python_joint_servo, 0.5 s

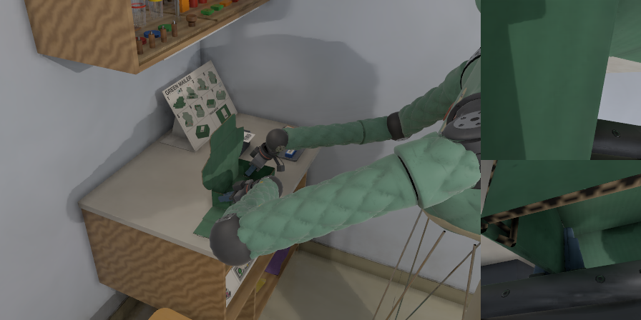R joints 29 35 -49 99 22 -69 45, 808 -199 30, 53 3 -85, -5 100 1, 10. L joints 61 29 -103 99 -5 -73 105, 799 32 57, 87 4 -50, -4 100 0, 2. Torso joints 851. Base. Camera 150 1107 1048, 40 -74 -55, -88 -48 1
right.servo_j([0.509, 0.616, -0.851, 1.720, 0.391, -1.197, 0.786])
right.gripper.move(0.010)
left.servo_j([1.069, 0.502, -1.800, 1.734, -0.091, -1.277, 1.824])
left.gripper.move(0.002)
torso.move(0.851)
base.move(0.000, 0.000, 0.000)

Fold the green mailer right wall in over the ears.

right.servo_j([0.504, 0.606, -0.854, 1.699, 0.379, -1.192, 0.791])
right.gripper.move(0.009)
left.servo_j([1.064, 0.498, -1.805, 1.723, -0.111, -1.268, 1.833])
left.gripper.move(0.000)
torso.move(0.850)
